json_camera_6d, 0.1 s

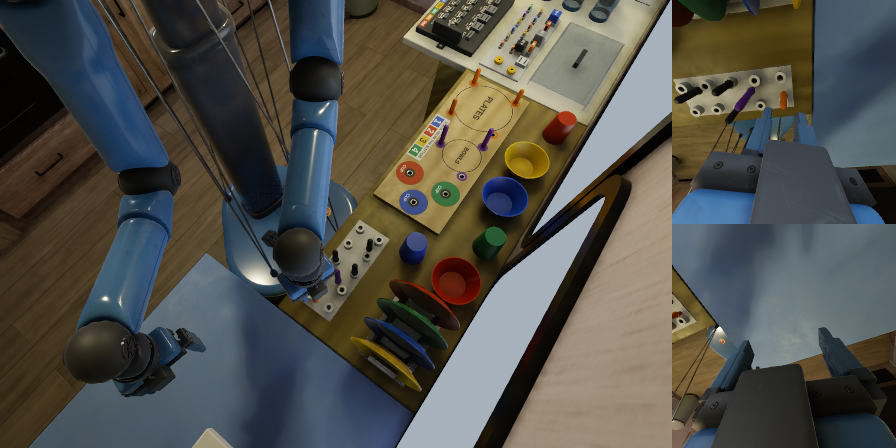R -288 250 696, 3 40 91, -75 61 -24, 94. L -51 133 809, 3 40 91, -81 55 -22, 34. Base. Camera 1671, -3 -40 -91
{"right": {"position": [-0.288, 0.250, 0.696], "rotation": [0.661, 0.678, -0.321, -0.750, 0.615, -0.244], "gripper": 0.094}, "left": {"position": [-0.051, 0.133, 0.809], "rotation": [0.590, 0.732, -0.341, -0.807, 0.550, -0.216], "gripper": 0.034}, "base": [0.000, 0.000, 0.000]}

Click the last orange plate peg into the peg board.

{"right": {"position": [-0.288, 0.250, 0.696], "rotation": [0.661, 0.678, -0.322, -0.750, 0.615, -0.244], "gripper": 0.094}, "left": {"position": [-0.051, 0.135, 0.813], "rotation": [0.590, 0.732, -0.341, -0.807, 0.550, -0.216], "gripper": 0.034}, "base": [0.000, 0.000, 0.000]}
